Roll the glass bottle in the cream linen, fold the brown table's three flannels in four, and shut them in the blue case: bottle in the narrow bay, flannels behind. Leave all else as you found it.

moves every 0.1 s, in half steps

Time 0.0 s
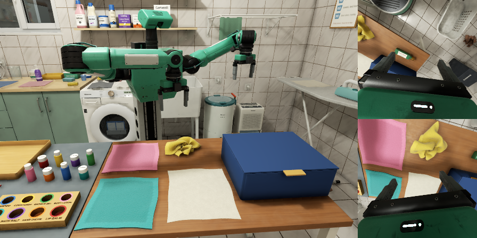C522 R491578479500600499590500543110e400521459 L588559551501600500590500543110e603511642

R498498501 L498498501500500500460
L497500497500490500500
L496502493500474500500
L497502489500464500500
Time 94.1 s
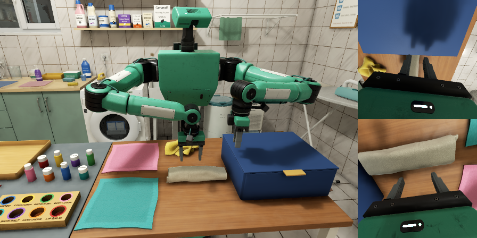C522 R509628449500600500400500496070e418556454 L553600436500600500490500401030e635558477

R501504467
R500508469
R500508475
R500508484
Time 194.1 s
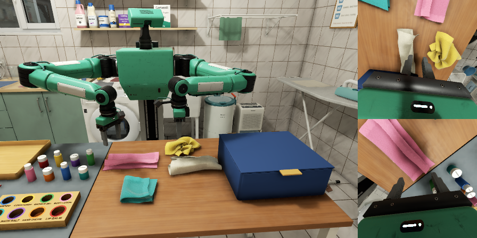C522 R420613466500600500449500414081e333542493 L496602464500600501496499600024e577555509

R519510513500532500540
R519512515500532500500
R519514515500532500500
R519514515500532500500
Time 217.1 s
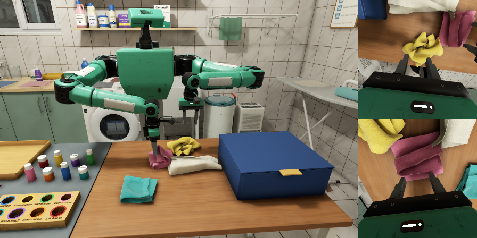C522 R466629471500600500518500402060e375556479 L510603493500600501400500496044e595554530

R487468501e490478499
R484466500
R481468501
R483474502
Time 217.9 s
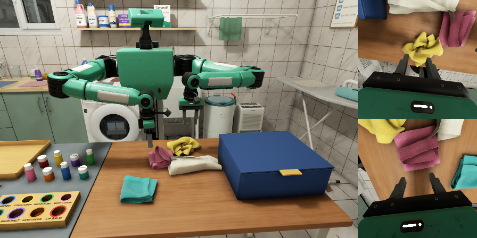C522 R461620471500600500519500402060e370550479 L510603493500600501400500496044e595554530

R498498501
R498498501500502500493
R498500501500508500500
R498502501500516500493
R499502502500524500500
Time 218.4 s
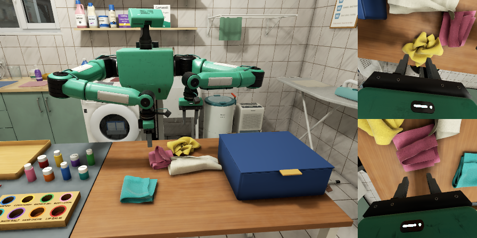C522 R461620471500600500514500401047e370550479 L510603493500600501400500496044e595554530

R499504502500530500493
R499506502500532500500
R499506502500532500493
R498506501500534500500
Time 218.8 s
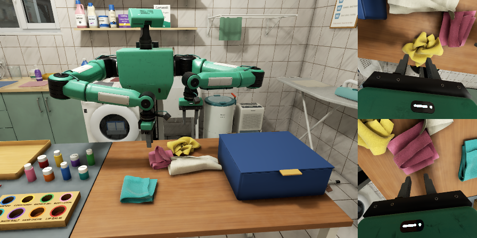C522 R462621471500600500491500400033e371551479 L510603493500600501400500496044e595554530

R498506501500534500493
R499508502500532500500
R499508502500532500493
R500508500500534500500
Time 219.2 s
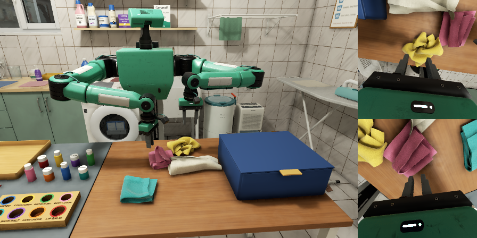C522 R462623471500600501463500407019e371553479 L510603493500600501400500496044e595554530

R498510499500534500493
R498510501500532500500
R499510502500532500496
R499508502498532499500
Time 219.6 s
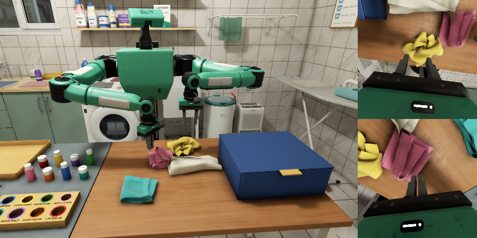C522 R462626471500600501441501420005e371555479 L510603493500600501400500496044e595554530

R499510502500532500497
R499512502501532498500
R500512500501532498500e502508501
R500512500501532498500e502506501
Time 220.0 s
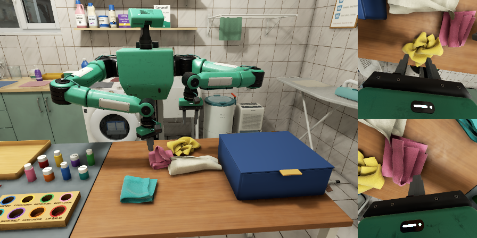C522 R462629470501600501423501437000e371557479 L510603493500600501400500496044e595554530

R501512502501532496500
R499514502501532496500
R500516500501534498500
R500516500501534498500
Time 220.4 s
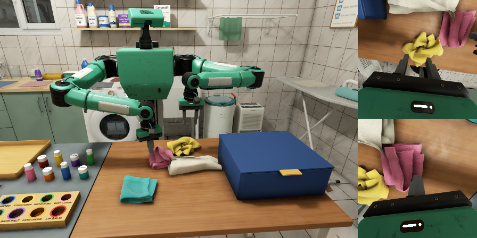C522 R463632470503600501409503459000e370560480 L510603493500600501400500496044e595554530

R499516502501532496500
R499512502501526498500
R499508502501518498500
R499504502
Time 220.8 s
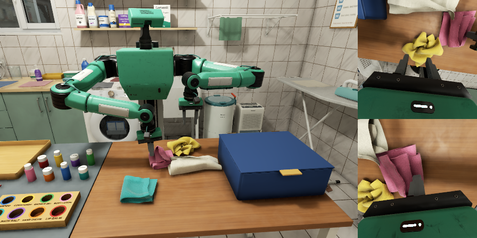C522 R463635470505600501403505478000e370563480 L510603493500600501400500496044e595554530

hold
hold
R499504502
R502514501
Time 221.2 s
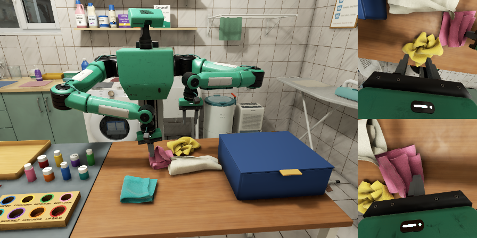C522 R463637470506600501403506478000e370564480 L510603493500600501400500496044e595554530

R502520501
R499520502
R497514503
R497508503
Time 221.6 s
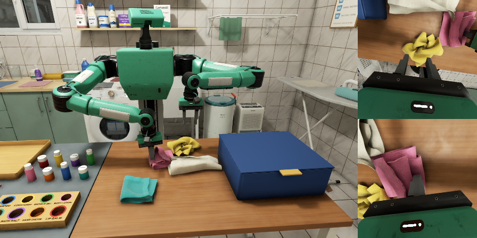C522 R463640470506600501403506478000e370566481 L510603493500600501400500496044e595554530

hold
R499502502
hold
hold
R498500501
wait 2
R498500501500502500540
R498500501500502500540
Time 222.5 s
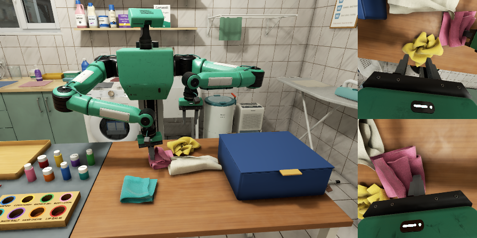C522 R463641470506600501402506479001e370566481 L510603493500600501400500496044e595554530

R499498502500500500540
R499498502500500500540
R499498502500500500540
R498498501498500499540
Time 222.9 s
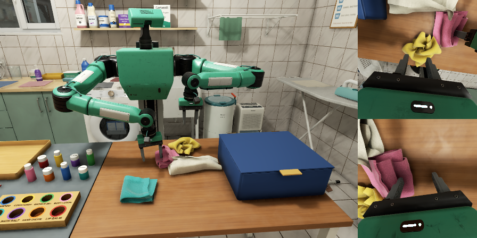C522 R464640470506600501402506479081e371566481 L510603493500600501400500496044e595554530

R498498501498500499529
hold
hold
R499498502
hold
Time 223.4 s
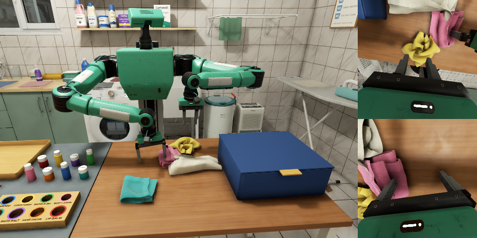C522 R464640470506600500402506479110e370566481 L510603493500600501400500496044e595554530

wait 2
R497500503499500502500
R495502503501500504500
R496502501501498504500
R496502501499498504500
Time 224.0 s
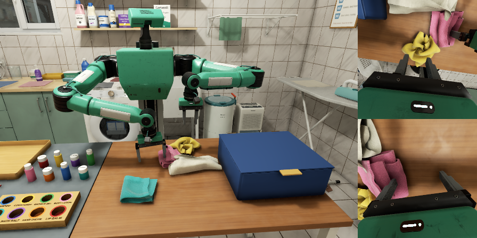C522 R463641470504600500402504478110e371566481 L510603493500600501400500496044e595554530

R495504503498500506500
R495504503500500506500
hold
hold
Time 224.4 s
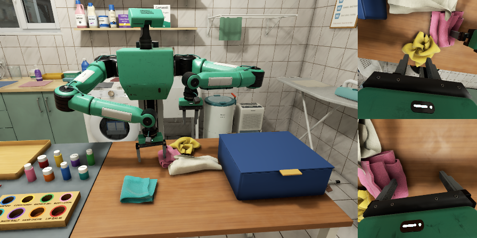C522 R463641470501600500402501478110e373565480 L510603493500600501400500496044e595554530

R493502502
R483502502
R471502500499502504500
R457502499
